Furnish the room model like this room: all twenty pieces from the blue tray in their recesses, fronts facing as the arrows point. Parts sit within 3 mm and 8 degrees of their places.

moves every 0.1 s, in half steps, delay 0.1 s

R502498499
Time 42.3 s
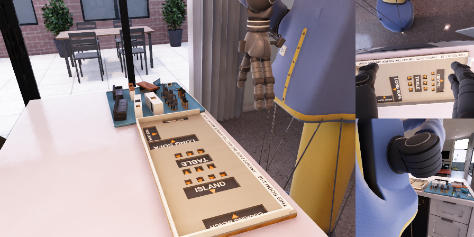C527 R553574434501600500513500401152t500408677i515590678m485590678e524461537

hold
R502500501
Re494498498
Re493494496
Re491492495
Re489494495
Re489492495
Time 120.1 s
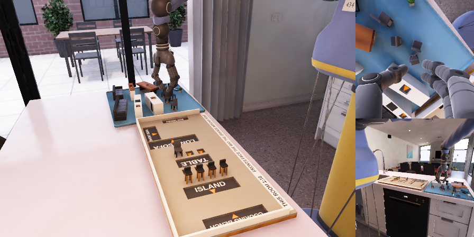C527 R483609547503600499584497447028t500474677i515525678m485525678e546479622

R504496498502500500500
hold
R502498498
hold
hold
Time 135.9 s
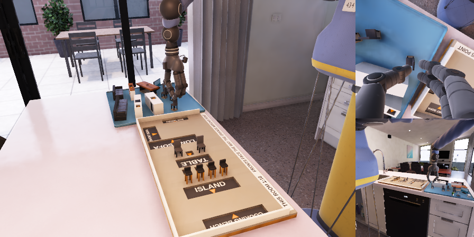C527 R494609524503600496562495422012t500482676i515517678m485517678e540480614

hold
R502498498
R502502498
R502508500
R502516502
R502520500
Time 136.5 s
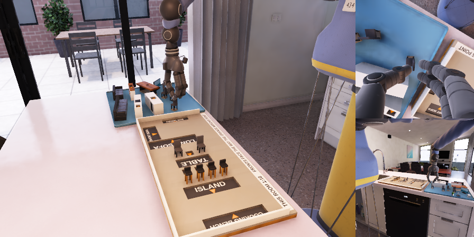C527 R494610524503600496562495422012t500482676i515517678m485517678e539480614

R504520498
R504516498
R504508498
hold
hold
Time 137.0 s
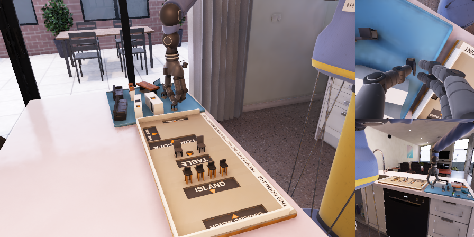C527 R494616525503600496562495422012t500482676i515517678m485517678e539483613

Rt500504500i500496500m500496500
Ri500495500m500495500
Rt500505500m500495500
Rt500505500i500495500m500495500
Rt500505500i500495500m500495500
Rt500499500i500495500m500495500
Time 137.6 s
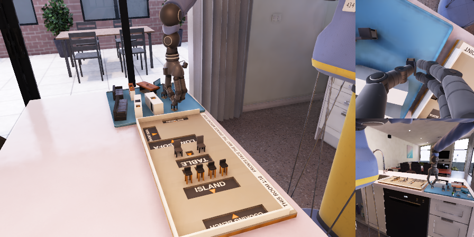C527 R494615525503600496562495422003t500487677i515513678m485512678e539483613

Rt500502499i500498499m500498499
Rt500508496i500496497m500495497
Rt500514494i500494496m500493496
R502498498i500492496m500492496
Rm500491496
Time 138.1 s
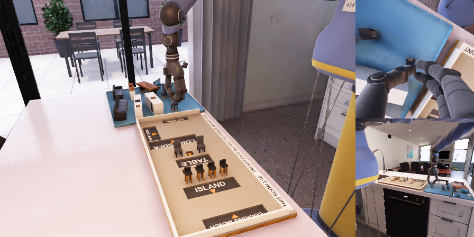C527 R494615525503600496562495422000t500488676i515510677m485510678e539483613

hold
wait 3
R502494500
hold
R504496500
hold
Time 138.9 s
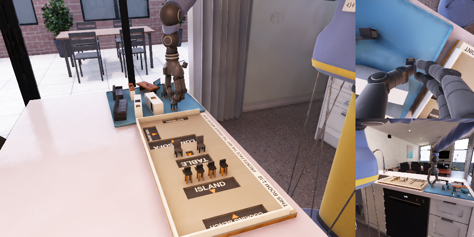C527 R494615525503600496562495422000t500489676i515510677m485510678e539483613

hold
R502478498
R502454496500502500500
R506430486500504498500e504472500
R511418472500506498500e500462490
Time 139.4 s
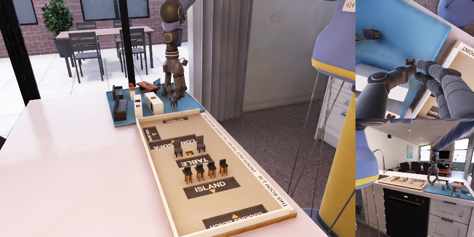C527 R494611525503600496562495421000t500489676i515510677m485510678e540481614

R515424444500508498500e487466472
R522444419500510496500e473476451
R524464403500512496500e465484439
R526480399500512496500e460496431
R528492397498510494500e460502427
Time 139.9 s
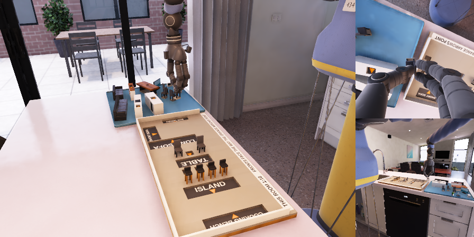C527 R498595508505600495555493417000t500489676i515510677m485510678e535473605

R528496397498510496500e464500431
R528496397498510496500
R527496395498510496500
R527498395496512496500
R528498397496512498500e472510425
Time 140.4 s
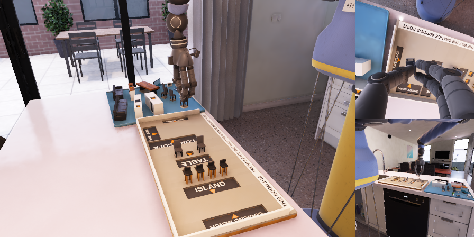C527 R504594481508599494546491412000t500489676i515510677m485510678e525473584

R528496397498510498500e474504421
R528496395498510496500e476508419
R528498397496512496500e480516424
R528496397496512498500e482516424
R528498397496510498500e484516420
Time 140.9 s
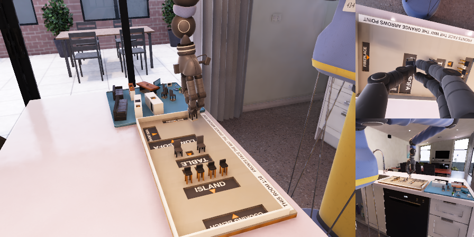C527 R511594453511599491536488407000t500489676i515510677m485510678e518474561

R528500397498510496500e486516416
R528504397498510496500e488522418
R528510399496512498500e492528418
R526524407496512498500e492536430
R522536417496510498500e494542434
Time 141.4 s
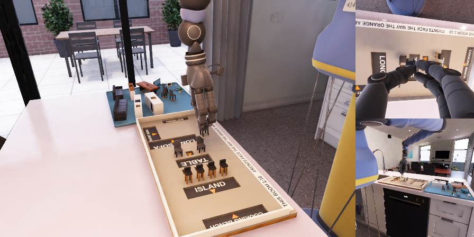C527 R517596425513599489526486405000t500489676i515510677m485510678e515478538

R517548444496508498500e497546450
R511556468498506500500
R506544488498504500500
R502530496
R502516500
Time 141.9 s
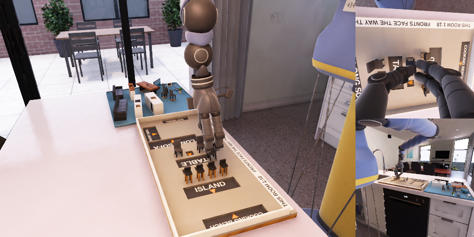C527 R521608412514598486519484403000t500489676i515510677m485510678e514489526

hold
hold
hold
R502502498i500493497m500490495
R502508498
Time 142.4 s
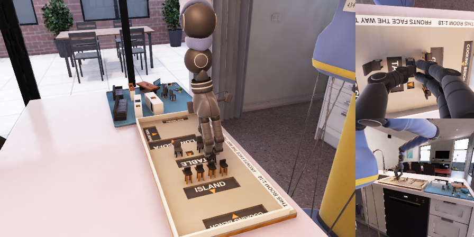C527 R521610412514598486519483403000t500489676i515510677m485510678e513490526

R502508498
R502504500
R500500502t500509496i500494498m500492497
R498500502500500502500t500507497i500495499m500493498
R504502498504500508500
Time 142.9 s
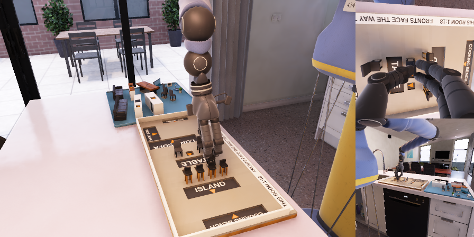C527 R520612412513598486519483403000t500489676i515511677m485510677e513492526

R512504494508500514500
R516506490510500518500t500505498i500495498
R516504490508500518500
R510502496506500512500t500501500i500496499m500500501
Rm500500501
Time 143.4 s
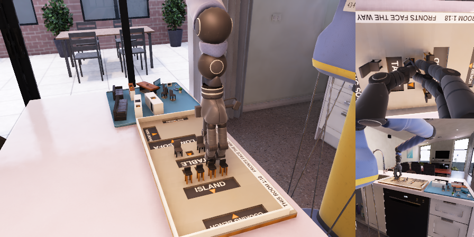C527 R522614411501600492520492402000t500492675i515510678m485506676e514489518

Rm500499500
R502500500t500502499i500495498
Rt500503499
Rm500498499
R506498496
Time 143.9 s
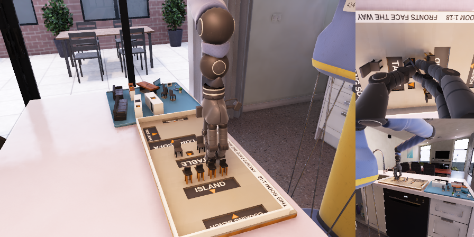C527 R522614411500600493521493402000t500492675i515510678m485506677e514489517

hold
hold
hold
R502490500
R504482500498500500500e500490506
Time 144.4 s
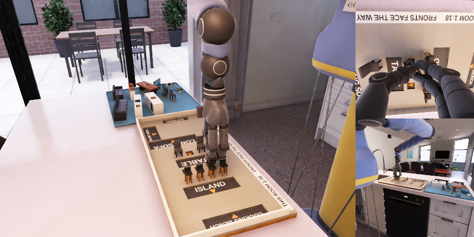C527 R522614411500600493521493402000t500492675i515510678m485506677e514489517

R506482502492500504500
R506488506486500508500
R506490510482500510500
R506490508482500508500
R506492504490500504500
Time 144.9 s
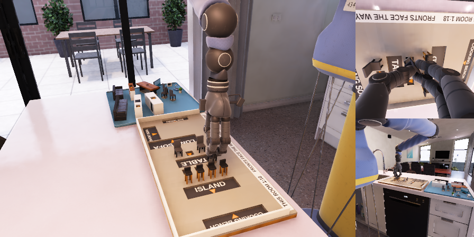C527 R523611412495598483521484404000t500491675i515509678m485506677e514487525

hold
hold
hold
hold
hold
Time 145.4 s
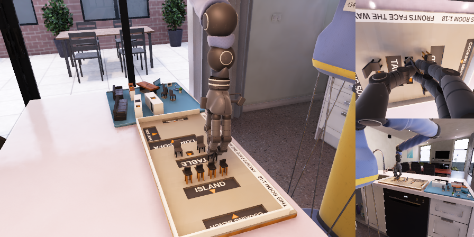C527 R523610412494598480521482404000t500491675i515509678m485506677e513488529

R502498502
R500498502
hold
hold
hold
R504500498498502506500
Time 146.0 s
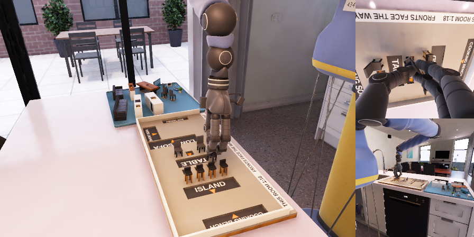C527 R523610413494598480521481404000t500491675i515509678m485506677e513488530

R504500500494504510500
R506502500494504512500
R504500498494504510500
R506502498496502506500i500494497
R504506500
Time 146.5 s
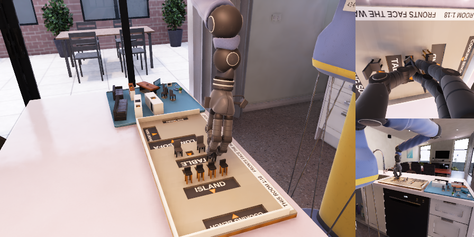C527 R523611413486596476520479404000t500491675i515509678m485506677e513489531

R502506500
R502502500
R504500502
R506500504502500500500
R502502498508500496500
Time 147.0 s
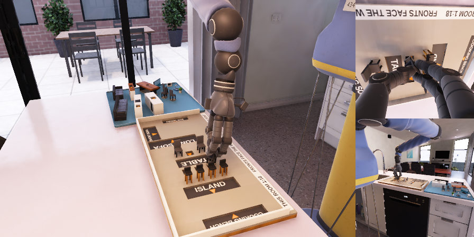C527 R523612413485596476520479404000t500491675i515509677m485506677e513490531

R498504488514500492500e503488454
R496504482518500492500e505486442
R498504484518500492500
hold
R500498498
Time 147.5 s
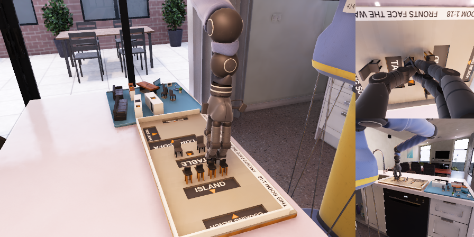C527 R523614411491599487519489402000t500491675i515509677m485506677e514488520

hold
hold
hold
Rt500502500i500496499m500499500
R504498496
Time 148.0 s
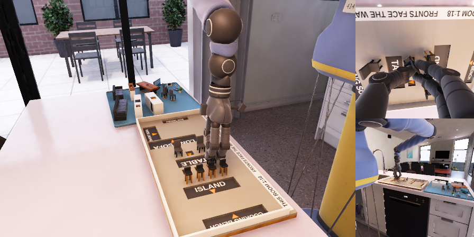C527 R522614411492599488519490402000t500491676i515509677m485505677e514488519

R504498496
R502500496t500503499i500495498
hold
hold
Rt500504499i500494498m500498499
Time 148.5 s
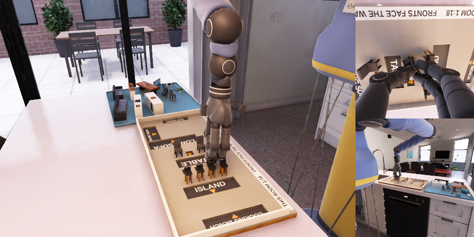C527 R522614411492599488519490402000t500491676i515509678m485506677e514488519

R504494498m500497499
R504486500t500505498i500492497m500496498
R502482500500500496500
R496484502496500490500t500506498
R492488504492500486500
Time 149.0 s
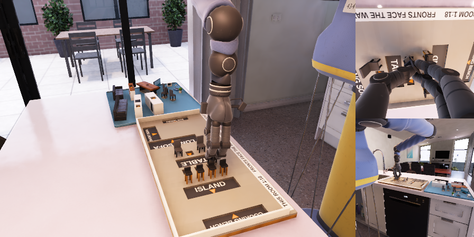C527 R522612411493599488519490402000t500492676i515509678m485505677e514487520

R492490506490500484500
R496490504492500486500
R500494502496500492500
hold
hold
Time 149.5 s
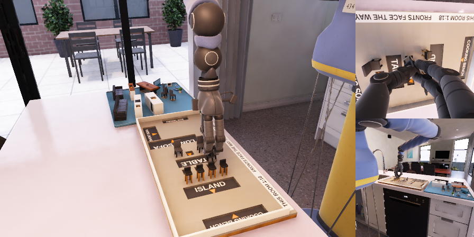C527 R521610412504598481517481403000t500492677i515509678m485505677e513490529

R502498498
hold
hold
R502498502
R502498502
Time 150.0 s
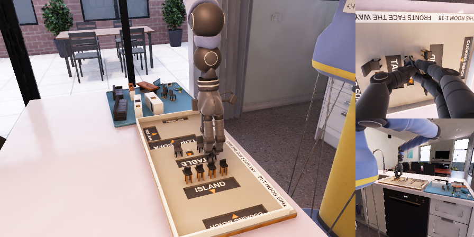C527 R521610412504598481517481403000t500492677i515509678m485505677e513490529

hold
hold
R502504498496504502500
R502508498494506506500
R502508500
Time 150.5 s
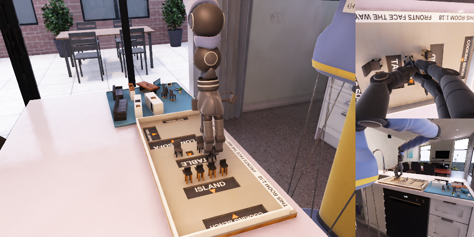C527 R521611412504598480516480403000t500492677i515509678m485505677e513491531

R504504498
R500502498
R500500500500500502500
R504502498504500508500
R512504494508500514500
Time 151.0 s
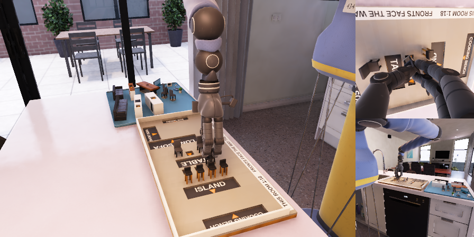C527 R520612412501598479515479403000t500492677i515509678m485505677e513492532

R516504492510500518500t500507497i500491497m500496499
R516504492508500518500e503484454
R512502494506500512500m500495498
R506500498t500504498i500494497m500498499
hold
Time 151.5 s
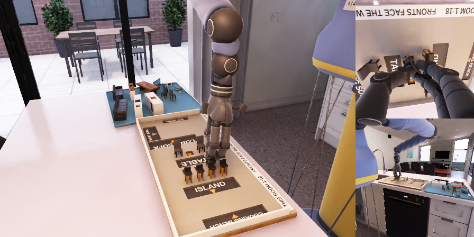C527 R522614411488598485518488402000t500492677i515509678m485504677e514488521

Ri500493497
R502496500
R504488498t500505498
R504482498498502500500i500492497m500497499
R502484500496514496500t500506498
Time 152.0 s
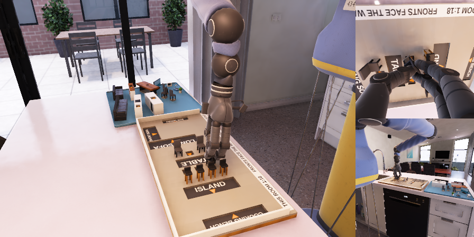C527 R522613411488598486518488402000t500492676i515509678m485505677e514488521

R498494504492526494500
R498498504488532492500
R498498502488534492500e497524538
R498498504488534492500
R500498502488532494500t500506497
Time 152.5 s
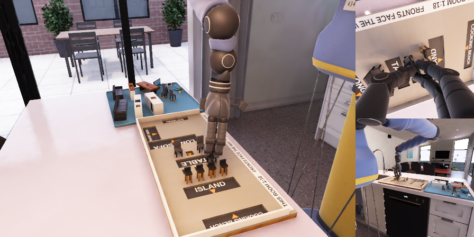C527 R521612412490598481494480402000t500492677i515509678m485504677e513491528

R500498502488532494500t500507497i500491496m500496498
R500498504490534492500
R498498504490534492500t500508497i500490496m500495498
R498498502490530494500e499518528
R500500500492518496500m500495498
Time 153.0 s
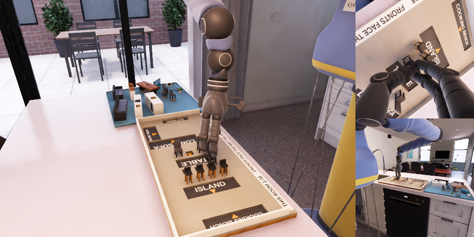C527 R520612413489596474463472411000t500492676i515509678m485504677e513498536

R502498500
hold
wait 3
R504496498
hold
hold
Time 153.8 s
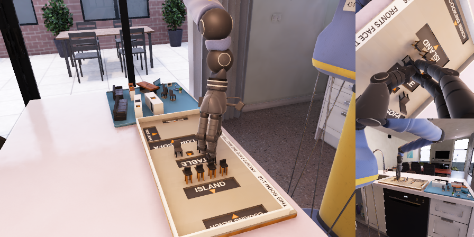C527 R520612413488595472456470416000t500492677i515509678m485504677e513499539

hold
R502504498506500500500
R502508498510500500500
R502508498
R502504498
R498502502
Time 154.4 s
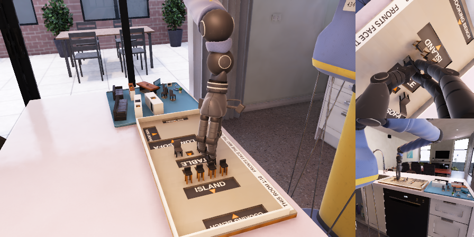C527 R520613413489596476456473414000t500492677i515509678m485504677e513499535

R498500502
R504502498504500508500
R512504494508500514500t500507497i500491496m500496498
R516504490510500518500t500505498i500492497m500497499
R514502490510500518500t500504498i500493497m500498499
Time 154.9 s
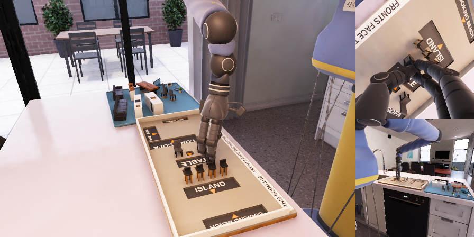C527 R520615413484596478457474414000t500492677i515509678m485504677e513498531

R508502496506500512500
Re500494488
Rt500505498
Rt500506498i500491497m500496499
Rt500503499i500495498m500498499
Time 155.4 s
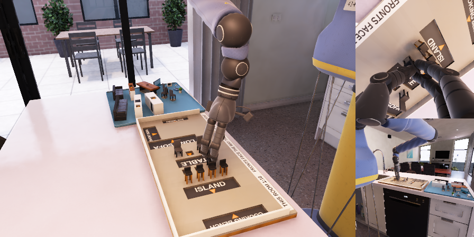C527 R521615412476596483459474413000t500492676i515509678m485504677e513495523

Rt500501500i500498500m500499500
Rt500499500i500501500m500501500
Rt500497500i500502500m500502500
Rt500496500i500503500m500504500
Rt500495500i500504499m500505500
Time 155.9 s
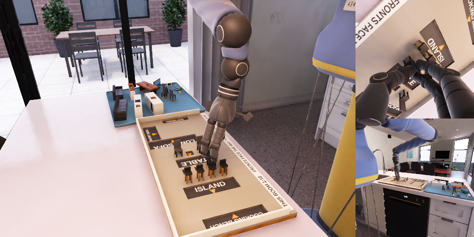C527 R521615412476596483459474412000t500491676i515511679m485506677e513495523

Rt500491500i500506499m500508500
Rt500490501m500507501
Rt500491501i500502500
Rt500492502
R504496500t500493502m500502500
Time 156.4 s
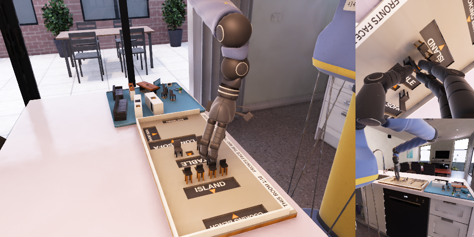C527 R522615412476596483459474413008t500484675i515516678m485514678e513495523

R504480502
R500462508t500495502
R495446532502504498500t500501501
R487444560502506496500t500502500i500501500m500502500
R482458586502508496500t500503499e502468586
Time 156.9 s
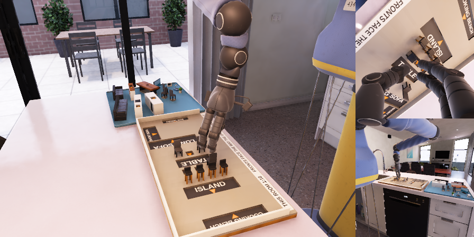C527 R521607417477596484457475413014t500479677i515516678m485515678e513491527

R476474599504508496500
R477486605504508494500
R476492603504508494500
R478498603504508494500e514502604
R478498603504506496500e518498602
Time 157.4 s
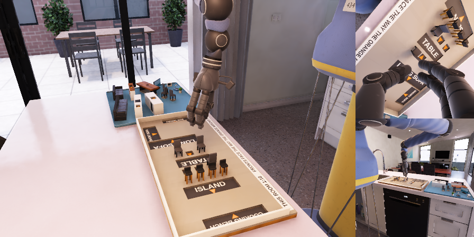C527 R514602445480597487450479416013t500481676i515517678m485517678e515486553

R476498605504506496500e524496605
R478498605504508494500e528500603
R478498605504508494500e532504603
R474496603502508496500e534506595
R476498603504508496500e536506593
